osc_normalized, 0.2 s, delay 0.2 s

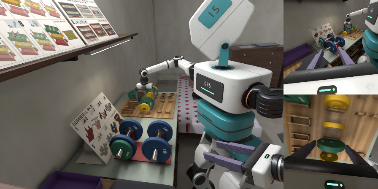R 311 -570 82, 0 0 -100, -85 52 0, 128. L 325 285 285, 36 -88 -30, -93 -38 0, 64. Base. Camera 638 640 695, -22 -89 -40, -96 28 -10

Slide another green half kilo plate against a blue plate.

[0.000, 0.002, -0.038, 0.000, 0.000, 0.000, -1.00, 0.000, 0.000, 0.000, 0.000, 0.000, 0.000, 0.00, 0.000, 0.000, 0.000]
